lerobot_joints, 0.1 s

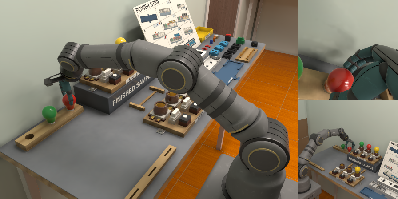R joints -12 46 -9 57 -21 49 47, 675 26 69, 0 0 -100, 86 -50 0, 49, tips 13 9 104, 20 70 105, 5 70 106. Torso joints 411. Base. Camera 26 560 578, 44 -71 -54, -85 -53 0
{"j1.pos": -12.0, "j2.pos": 45.9, "j3.pos": -8.7, "j4.pos": 56.8, "j5.pos": -20.7, "j6.pos": 49.1, "j7.pos": 47.4, "grip.pos": 60, "thumb_x.pos": 12.8, "thumb_y.pos": 9.1, "thumb_z.pos": 104.2, "index_x.pos": 19.7, "index_y.pos": 70.1, "index_z.pos": 105.2, "middle_x.pos": 5.3, "middle_y.pos": 70.4, "middle_z.pos": 105.5, "t1.pos": 410.5, "forward.pos": 0.0, "left.pos": 0.0, "turn_left.pos": 0.0}

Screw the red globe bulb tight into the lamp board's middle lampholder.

{"j1.pos": -12.1, "j2.pos": 46.0, "j3.pos": -8.8, "j4.pos": 57.3, "j5.pos": -20.8, "j6.pos": 48.4, "j7.pos": 47.7, "grip.pos": 50, "thumb_x.pos": 12.8, "thumb_y.pos": 13.5, "thumb_z.pos": 104.2, "index_x.pos": 19.7, "index_y.pos": 65.3, "index_z.pos": 105.2, "middle_x.pos": 5.3, "middle_y.pos": 65.5, "middle_z.pos": 105.5, "t1.pos": 410.5, "forward.pos": 0.1, "left.pos": 0.1, "turn_left.pos": 0.0}
